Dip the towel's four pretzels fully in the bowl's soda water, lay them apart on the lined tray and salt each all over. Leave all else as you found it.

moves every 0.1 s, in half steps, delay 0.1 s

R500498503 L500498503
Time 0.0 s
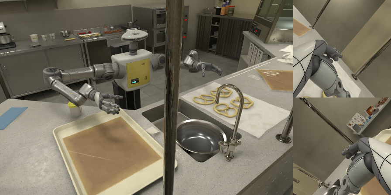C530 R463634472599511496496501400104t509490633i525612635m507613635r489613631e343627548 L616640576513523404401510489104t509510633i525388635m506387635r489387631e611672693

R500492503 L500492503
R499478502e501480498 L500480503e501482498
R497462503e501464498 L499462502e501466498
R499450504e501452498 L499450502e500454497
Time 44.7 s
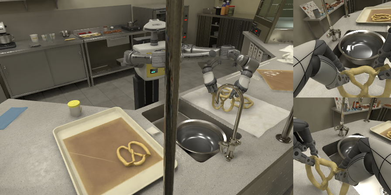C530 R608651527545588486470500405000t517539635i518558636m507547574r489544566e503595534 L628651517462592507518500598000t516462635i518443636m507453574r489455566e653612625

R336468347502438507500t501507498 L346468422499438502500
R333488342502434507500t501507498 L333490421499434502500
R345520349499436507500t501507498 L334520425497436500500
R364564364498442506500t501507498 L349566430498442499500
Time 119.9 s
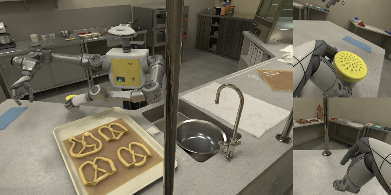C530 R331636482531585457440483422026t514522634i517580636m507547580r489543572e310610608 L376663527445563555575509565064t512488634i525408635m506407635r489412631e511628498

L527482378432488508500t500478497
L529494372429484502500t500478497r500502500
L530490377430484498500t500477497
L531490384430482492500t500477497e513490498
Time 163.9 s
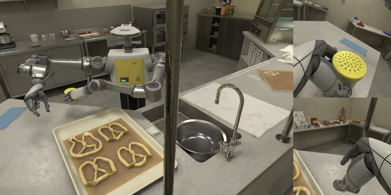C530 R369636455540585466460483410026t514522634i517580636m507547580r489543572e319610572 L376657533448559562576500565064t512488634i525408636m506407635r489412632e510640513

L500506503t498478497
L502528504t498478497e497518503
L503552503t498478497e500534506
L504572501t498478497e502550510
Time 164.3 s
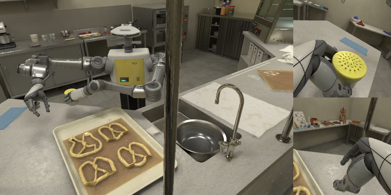C530 R368636455540585466460483410026t514522634i517580636m507547580r489543572e319610572 L375660533448559562576500565064t512488634i525408636m506407635r489412632e510641513

L504576501t498478497e498550511
L503564503t498478497
L502548504t498478497
L502534504t498478497
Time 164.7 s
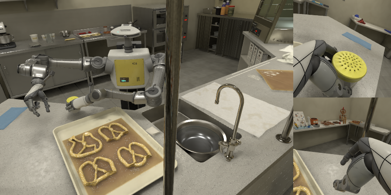C530 R368636455540585466460483410026t514522634i517580636m507547580r489543572e319610572 L376675533448559562576500565064t512488634i525408636m506407635r489412632e511652515

L503522503t498478497
Lt498478497
L503500503t497478497
Lt497478497
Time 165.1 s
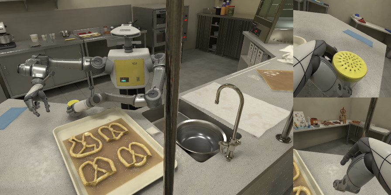C530 R368636455540585466460483410026t514522634i517580636m507547580r489543572e319610572 L375681533448559562576500565064t512488634i525408636m506407635r489412632e511656517

Lt497478497
Lt497478497
L502498501t497480497i499512499m500506499
Lt499491499i500505500m500503500r500501500
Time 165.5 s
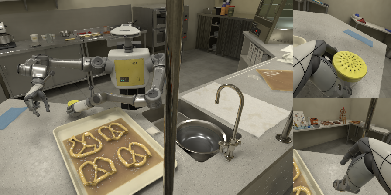C530 R368636455540585466460483410026t514522634i517580636m507547580r489543572e319610572 L375681533448559562576500565064t512488634i525408636m506407635r489412632e511656517

Lt500501500i500499500m500499500r500499500
hold
Li500499500m500499500r500499500
Lt500499500i500499500m500499500r500498500
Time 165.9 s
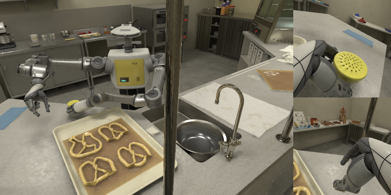C530 R368636455540585466460483410026t514522634i517580636m507547580r489543572e319610572 L375681533448559562576500565068t512490634i525407636m506406635r489411632e510656517

Lt500501500i500498500m500498500r500497500
Lt499506500i500495500m500494500r500493500
Lt498511500i500491500m500491500r500489500
Lt498512500i500489500m500490500r500488499
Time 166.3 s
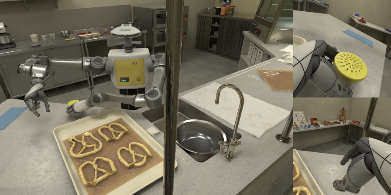C530 R369636455540585466460483410026t514522634i517580636m507547580r489543572e319610572 L375681533448559562576500565072t512492634i525404636m506404635r489407632e511656517

Lt498510500i500491500m500490500r500488499
Lt499508500m500490500r500490500
Li500496500m500494500
Lm500499500r500497500
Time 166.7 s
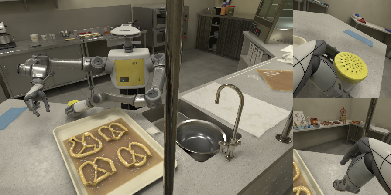C530 R368636455540585466460483410026t514522634i517580636m507547580r489543572e319610572 L375681533448559562576500565101t509508634i525391636m506389635r489390632e511656517

hold
hold
hold
hold
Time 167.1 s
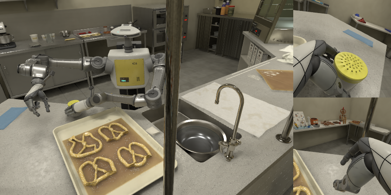C530 R368636455540585466460483410026t514522634i517580636m507547580r489543572e319610572 L375681533448559562576500565104t509509633i525389635m506389635r489389631e511656517

L503496503
L512486492
L524470478
L532458467
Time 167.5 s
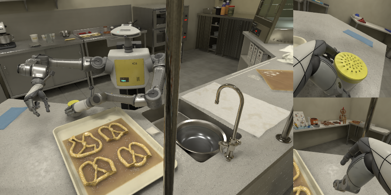C530 R368636455540585466460483410026t514522634i517580636m507547580r489543572e319610572 L376680532448559562576500565103t509509633i525389635m506389635r489389631e511655516

L534452464
L536444462
L536436462e533418483
L534426464e530410487
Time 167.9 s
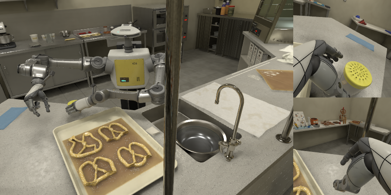C530 R369636455540585466460483410026t514522634i517580636m507547580r489543572e319610572 L383671524448559562576500565103t509509633i525389635m506389635r489389631e518644513

L532414467e522410490
L528416474e518426494
L523428480e517444499
Re501498496 L515454489e508466499
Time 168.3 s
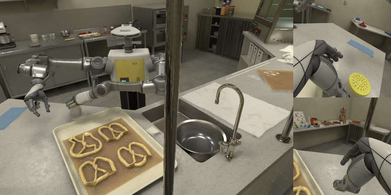C530 R369636455540585466460483410026t514522634i517580636m507547580r489543572e319611572 L389655517448559562576500565103t509509633i525389635m506389635r489389631e524627511

L508480497e500488500
Le497502500
hold
hold
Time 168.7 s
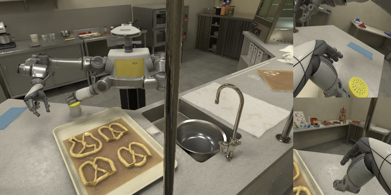C530 R368636455540585466460483410026t514522634i517580636m507547580r489543572e319610572 L391649515448559562576500565103t509509633i525389635m506389635r489389631e525622511

hold
hold
L505500504
hold
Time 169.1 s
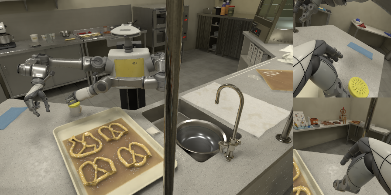C530 R368636455540585466460483410026t514522634i517580636m507547580r489543572e319610572 L391649515448559562576500565103t509509633i525389635m506389635r489389631e526623511

hold
hold
hold
hold
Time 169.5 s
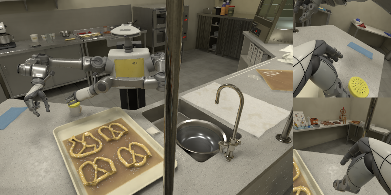C530 R368636455540585466460483410026t514522634i517580636m507547580r489543572e319610572 L391649515448559562576500565103t509509633i525389635m506389635r489389631e526623511

hold
hold
hold
hold
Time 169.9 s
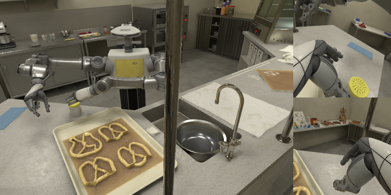C530 R368636455540585466460483410026t514522634i517580636m507547580r489543572e319610572 L391649515448559562576500565103t509509633i525389635m506389635r489389631e526623511

hold
hold
hold
hold
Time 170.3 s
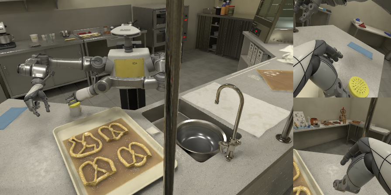C530 R368636455540585466460483410026t514522634i517580636m507547580r489543572e319610572 L391649515448559562576500565103t509509633i525389635m506389635r489389631e526623511

hold
hold
hold
hold
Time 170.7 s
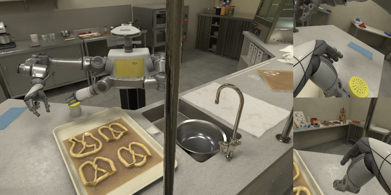C530 R368636455540585466460483410026t514522634i517580636m507547580r489543572e319610572 L391649515448559562576500565103t509509633i525389635m506389635r489389631e526623511

done
